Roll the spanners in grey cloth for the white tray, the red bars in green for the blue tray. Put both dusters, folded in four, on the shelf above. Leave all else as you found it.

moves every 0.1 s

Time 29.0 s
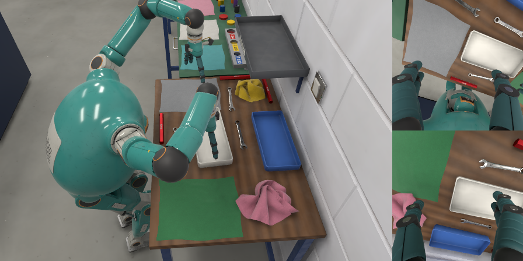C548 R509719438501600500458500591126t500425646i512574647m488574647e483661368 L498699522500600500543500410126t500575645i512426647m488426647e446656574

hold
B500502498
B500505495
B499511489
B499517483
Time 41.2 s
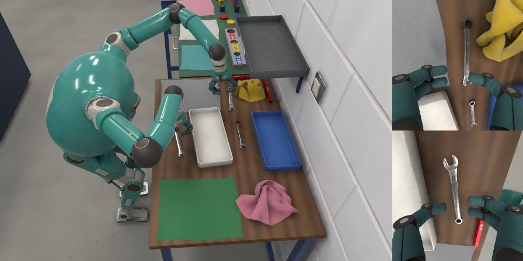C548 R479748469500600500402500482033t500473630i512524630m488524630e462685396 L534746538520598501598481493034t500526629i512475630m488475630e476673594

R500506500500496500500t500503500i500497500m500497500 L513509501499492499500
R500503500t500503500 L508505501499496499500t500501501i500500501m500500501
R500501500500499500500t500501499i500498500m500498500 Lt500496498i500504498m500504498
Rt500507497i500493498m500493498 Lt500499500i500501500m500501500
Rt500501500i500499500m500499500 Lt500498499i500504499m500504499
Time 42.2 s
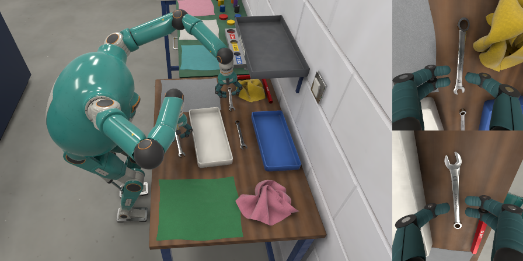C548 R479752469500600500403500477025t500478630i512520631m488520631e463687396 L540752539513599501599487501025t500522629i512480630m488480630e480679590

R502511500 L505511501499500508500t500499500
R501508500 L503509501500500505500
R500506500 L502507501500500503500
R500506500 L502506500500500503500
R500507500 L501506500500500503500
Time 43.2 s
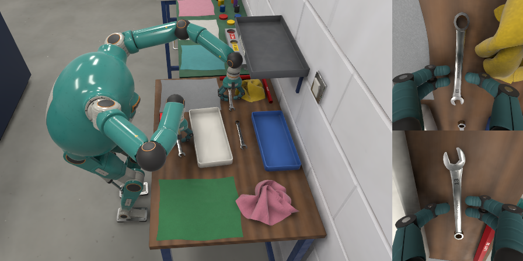C548 R480759469500600500403500476025t500478630i512520631m488520631e464690397 L541758540500600500600500501024t500521630i512480631m488480631e483687584

R500502500 L500501500
R500504500 L500502500
hold
hold
hold
R500502500 L500502500
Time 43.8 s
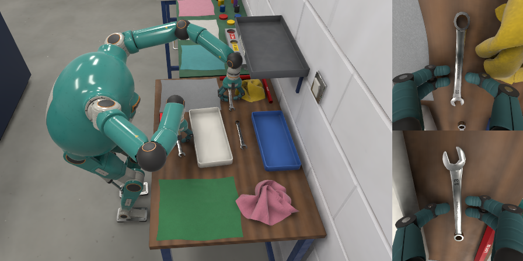C548 R480759469500600500403500476025t500479629i512520631m488520631e465691397 L541759540500600500600500501024t500521630i512480631m488480631e483688584

R500503500 L500503500
hold
Rt500501500 L501501500
Ri500499501m500499501
hold
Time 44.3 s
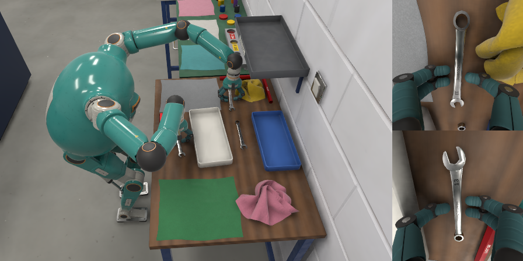C548 R480760469500600500403500476024t500479629i512520630m488520630e464691397 L542760540500600500600500501024t500521629i512480631m488480631e483688584

Rt500500501
Rm500500501 L500502500
R501501500i500500501 L500503500
L500503500
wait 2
Rt500505500i500495500m500495500 L500502500t500495500i500505500m500505500
L500501500
Ri500495500m500495500
Rt500503500i500495500m500495500 Lt500497500i500505500m500505500
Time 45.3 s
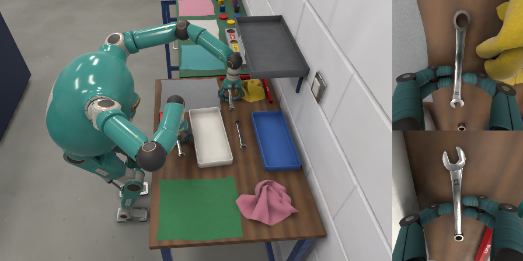C548 R480760469500600500403500476015t500483629i512516630m488516630e465691397 L541760540500600500600500501016t500517629i512484630m488484630e483688584

Ri500495500m500495500 Li500505500m500505500
Rt500503500i500495500m500495500 Lt500497500
Rt500498500i500500501m500495500 Lt500497500i500505500m500505500
Rt500500499i500499500m500500499 Lt500501500i500500501m500500501
Rt500502499i500498499m500499499 Lt500499499i500501499m500501499
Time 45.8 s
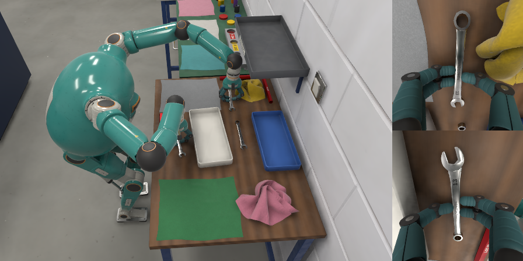C548 R480759469500600500403500476010t500484629i512512631m488511631e464691397 L541760540500600500600500501009t500515630i512489631m488488631e483688584

Rt500504498 Lt500498498i500502498m500502498
Rt500504499m500498500
Ri500498499 Lt500497499
Rm500498499
Lm500502500
hold
R500498500 L500497500
R500494500 L500494500
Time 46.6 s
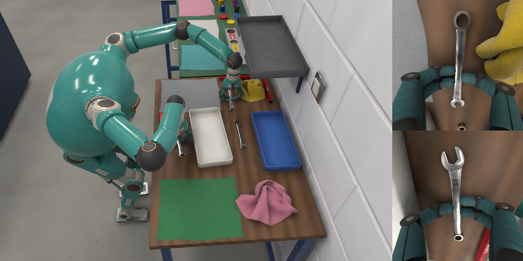C548 R480759469500600500403500476008t500486629i512511630m488511630e464691397 L541760540500600500600500501008t500514629i512489630m488489630e483688584

R500491501i500497499 L498491500500500497500i500502500m500503499
R500490501t500503499m500497499 L495489499500500495500t500497499i500503500
R500489501 L493488500500500494500i500503499
R500488501i500497499 L493489500500500493500t500496499m500503499
R500488502t500504498 L493489499501500494500t500496498i500504498m500504498
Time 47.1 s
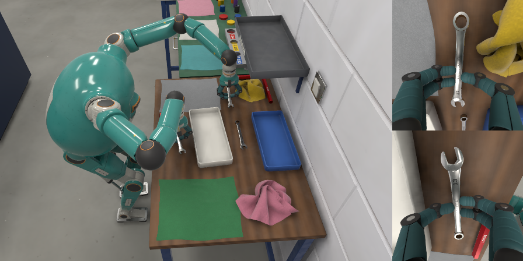C548 R480754469500600500403500476008t500486629i512511630m488511630e464688397 L539754540509600500600491501008t500514629i512489631m488489631e480681590

R500491501m500497499 L494490499501500495500
R500495500 L497494500500500497500
R500498500
hold
hold
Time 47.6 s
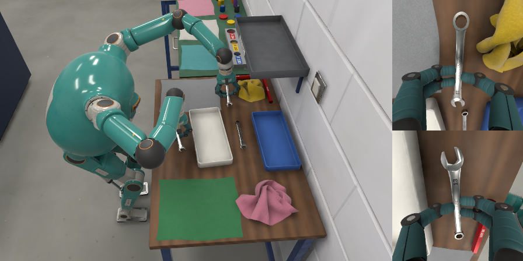C548 R480751470500600500403500476007t500486629i512511631m488511631e464688397 L538752540514599501599486501008t500514630i512489631m488489631e479678592

L494498501
L487497502500499501500
L481495504500499502500e492488511
L476494505
L472493505500499503500
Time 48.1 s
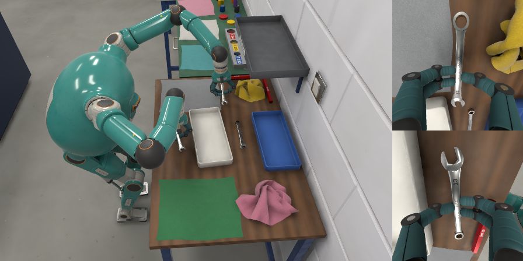C548 R480751470500600500403500476007t500486629i512511631m488511631e464688397 L531750541512599501599488502008t500514630i512489631m488489631e476674596

L469495505499499503500
L467497505499499503500
L465498505500499503500
L464500505
L463501505500500502500
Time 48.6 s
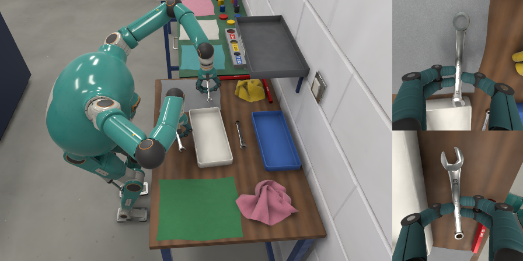C548 R480751470500600500403500476007t500486629i512511631m488511631e464688397 L512748544507600501600493504008t500514630i512489631m488489631e471670605

L463501505500499503500
L463502505e489492512
L463502505500499502500e489492511
L463502505500499503500e490494511
L464501505e490494511
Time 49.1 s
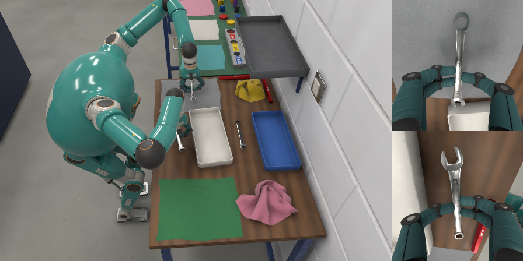C548 R480751470500600500403500476007t500486629i512511631m488511631e464688397 L491749546504600501600496506008t500514630i512489631m488489631e465666612

L464502505500500502500
L465502505500500502500
L468503504500499503500
L475507503
L483512502
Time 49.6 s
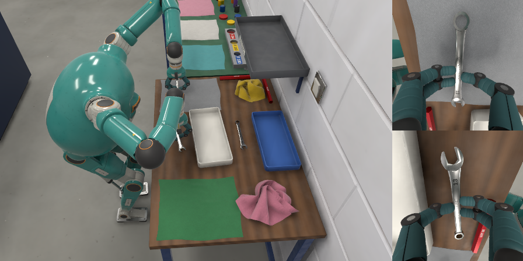C548 R480751470500600500403500476007t500486629i512511631m488511631e464688397 L474751549500600500600500507008t500514630i512489631m488489631e461665617

L491514501
L496512500
L499510500
L500508500e503502498
L500506500e502500498
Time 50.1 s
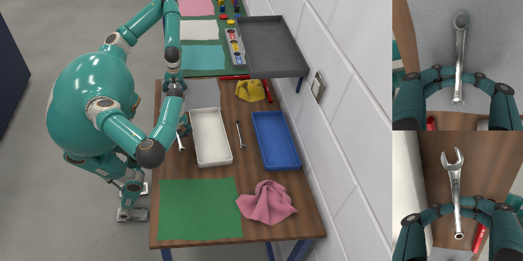C548 R480751470500600500403500476007t500486629i512511631m488511631e464688397 L471758549500600501600500507008t500514630i512489631m488489631e463667616

L500505499e502501500
Le501500500
L500501500
hold
hold
Lt500498499i500502500m500502499
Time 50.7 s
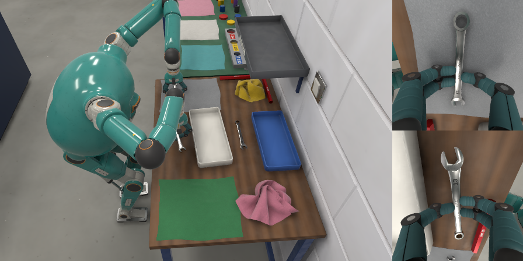C548 R480751470500600500403500476007t500486629i512511631m488511631e464688397 L471759549500600501600500507008t500514630i512489631m488489631e464667615

Lt500499500i500501500m500501500
Lt500502500i500498500m500498500
Lt500503500i500497500m500497500
Lt500505500i500495500m500495500
Lt500505500i500493500m500493500
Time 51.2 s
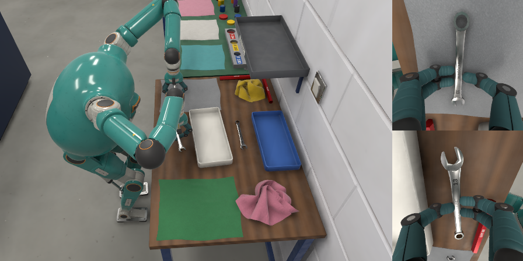C548 R480751470500600500403500476007t500486629i512511631m488511631e464688397 L471759549500600501600500507015t500518630i512486631m488486631e464667615

hold
Li500496500
hold
hold
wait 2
Ri500496498m500496498 L500495500
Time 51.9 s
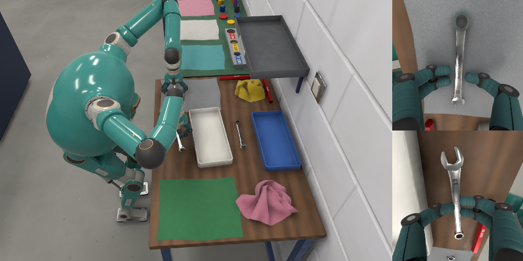C548 R480751470500600500403500476007t500486629i512511631m488511631e464688397 L471759549500600501600500507022t500520630i512481631m488481631e464667615

L500489500
L500485502
L501484504
L502487511
L503490519
